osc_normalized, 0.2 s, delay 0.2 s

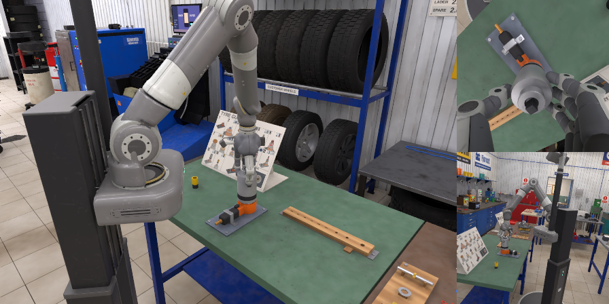R 389 314 165, 0 1 -100, 0 100 1, 68, tips 0 -49 175, 30 31 178, 0 43 178, -30 31 178. Base. Camera 229 -784 752, 8 91 -40, 100 -9 -2

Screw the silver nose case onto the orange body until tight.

[0.002, -0.004, 0.000, -0.012, 0.003, -0.652, 0.29, 0.000, 0.000, 0.000, 0.000, 0.000, 0.000, 0.000, 0.000, 0.000, 0.000, 0.000, 0.000, 0.000, 0.000, 0.000]
